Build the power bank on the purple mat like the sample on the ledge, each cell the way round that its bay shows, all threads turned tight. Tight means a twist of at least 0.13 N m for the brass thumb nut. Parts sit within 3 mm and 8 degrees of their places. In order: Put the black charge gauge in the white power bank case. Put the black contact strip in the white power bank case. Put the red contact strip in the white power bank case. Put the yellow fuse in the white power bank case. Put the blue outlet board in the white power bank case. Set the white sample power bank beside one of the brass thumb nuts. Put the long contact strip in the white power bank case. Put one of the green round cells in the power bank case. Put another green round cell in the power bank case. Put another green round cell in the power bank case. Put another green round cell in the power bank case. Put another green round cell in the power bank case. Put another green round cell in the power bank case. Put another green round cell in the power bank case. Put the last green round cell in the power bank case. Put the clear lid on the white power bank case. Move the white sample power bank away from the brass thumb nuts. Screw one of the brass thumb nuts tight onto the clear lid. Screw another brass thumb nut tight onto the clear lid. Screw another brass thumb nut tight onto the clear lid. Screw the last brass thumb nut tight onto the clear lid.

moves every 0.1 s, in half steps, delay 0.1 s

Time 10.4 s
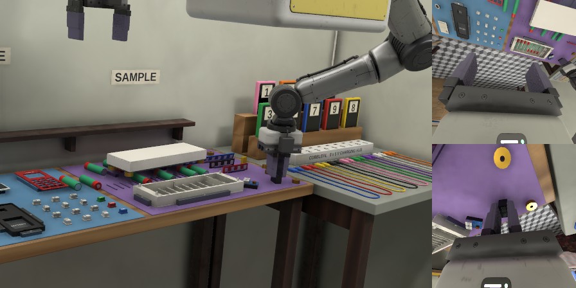C513 R547599606500600500595500530015e617512600 L445523551500600500568500573094e398489485

hold
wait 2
R500486500
R497470497500494500500
R480454489500468500500
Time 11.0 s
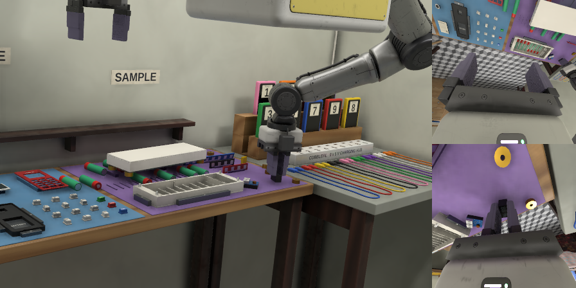C513 R547597606500600500595500530015e618512600 L445523550500600500568500573094e398489485

R462450477500440500500
R445466469500418500500
R438486463500406500500
R433496461498400501500
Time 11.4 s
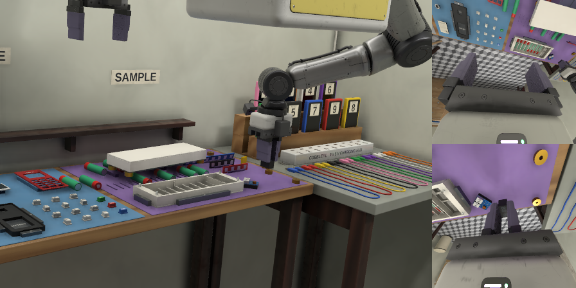C513 R538589601500600501571500571015e615511603 L445523551500600500568500573094e398489485

R433498461500398500500
R434500463500400500500
R436500462500400500500
R436500462500400500500
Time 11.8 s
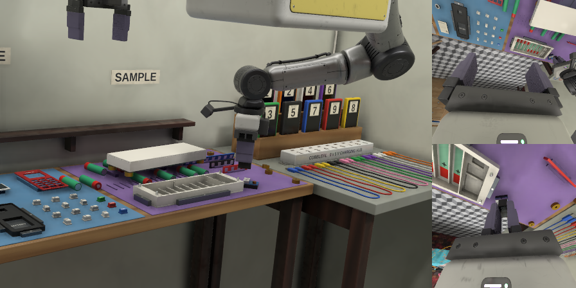C513 R524589592500600500503500600015e603520605 L445523551500600500568500573094e398489485

R439502465500404500500
R448504470500418500500
R460508478500436500500
R478514485498464501500
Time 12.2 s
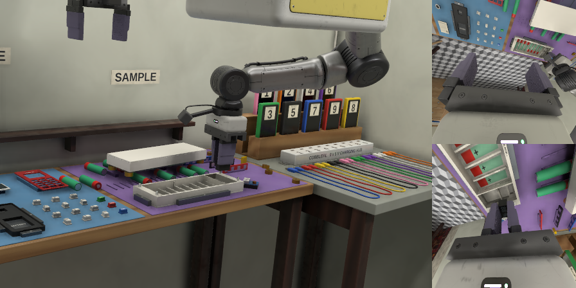C513 R511589585500600500441500581015e590525607 L445523550500600500568500573094e398489485

R493518494
R502520499500498500500e496502500
R503520501
R499516503
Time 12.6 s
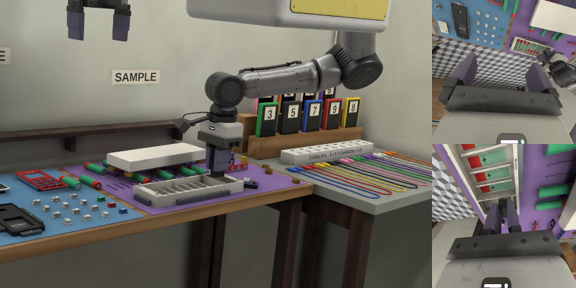C513 R510593584500600500433500574015e586527607 L445523550500600500568500573094e398489485

R500514500
hold
hold
R500500500
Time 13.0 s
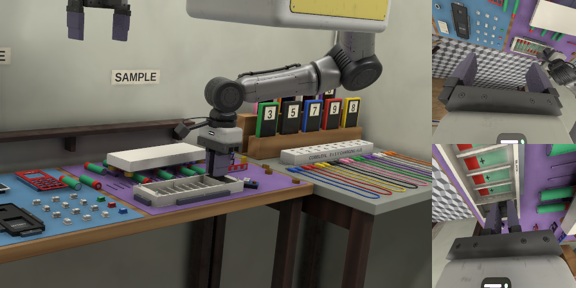C513 R510596584500600500433500574015e586528607 L445523551500600500568500573094e398489485

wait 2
R500502500
R498506501
R500506500
R500506500
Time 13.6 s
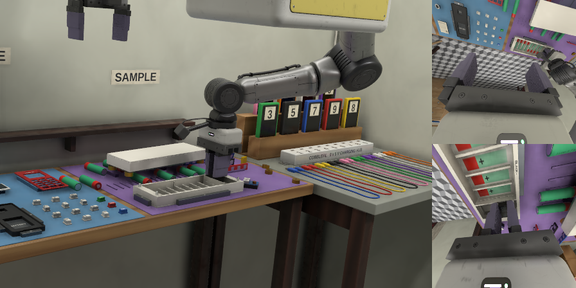C513 R510597584500600500433500574015e585528606 L445523551500600500568500573094e398489485

R500506500
R500506500
hold
R500502500
hold
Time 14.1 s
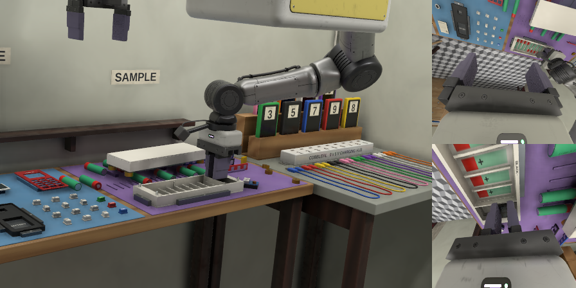C513 R510598584500600500433500574015e585528606 L445523551500600500568500573094e398489485

hold
R500502500500500500510
R500502500500500500507
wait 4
R500494500
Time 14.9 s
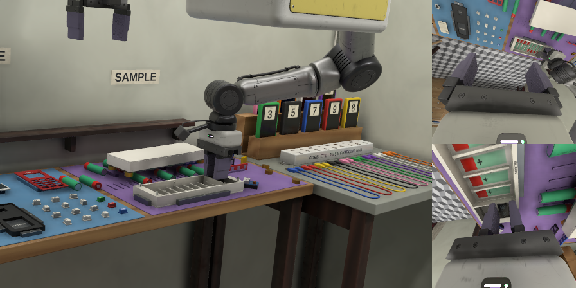C513 R510598585499600500433500574022e585528606 L445523551500600500568500573094e398489485

R501478502
R502464530500500500494
R506460569
R510468604
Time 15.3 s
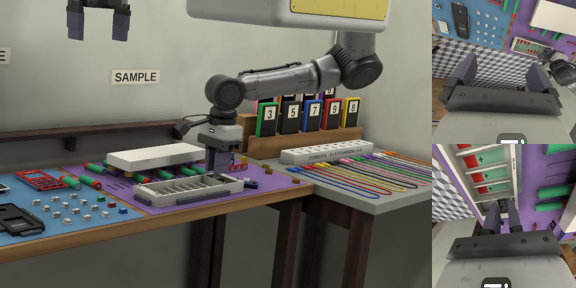C513 R510593587499600500433500574016e586526608 L445523550500600500568500573094e398489485

R511482626
R511494626
R510498618502498499500
R510498598
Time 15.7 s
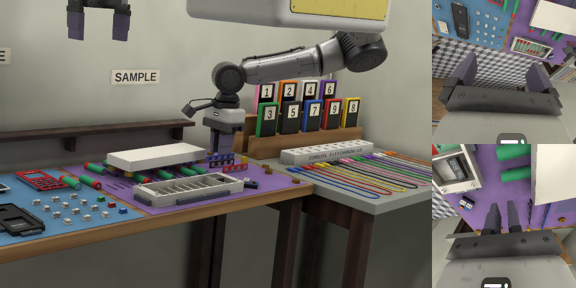C513 R512589611500600499433500574016e590517613 L445523551500600500568500573094e398489485

R507500577
R506500554
R503500532
R501500517
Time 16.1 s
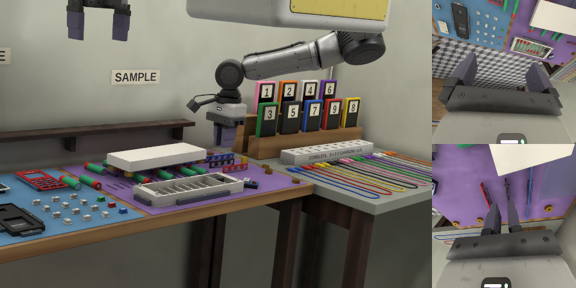C513 R514589629500600500432500573016e589513616 L445523551500600500568500573094e398489485

hold
R499500503
hold
R500500500
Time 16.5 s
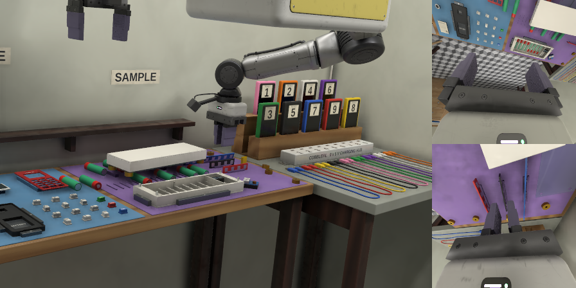C513 R514589631500600500432500573016e589513616 L445523551500600500568500573094e398489485

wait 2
R500516500
R500532500
R498544501
R498548501
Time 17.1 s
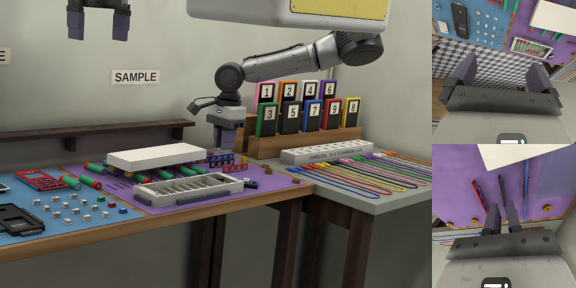C513 R514592631500600500432500574016e588515615 L445523551500600500568500573094e398489485

R501538502
R500522500
hold
R500502500
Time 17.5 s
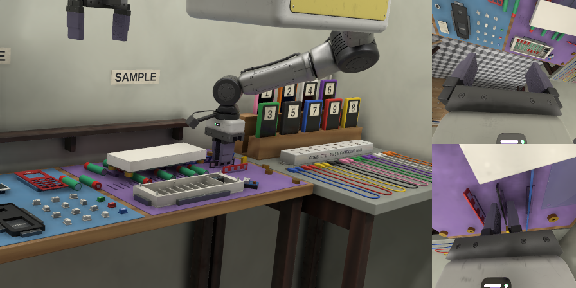C513 R514600632500600500432500573016e585518614 L445523550500600500568500573094e398489485

R500500500500500500484
hold
hold
hold
hold
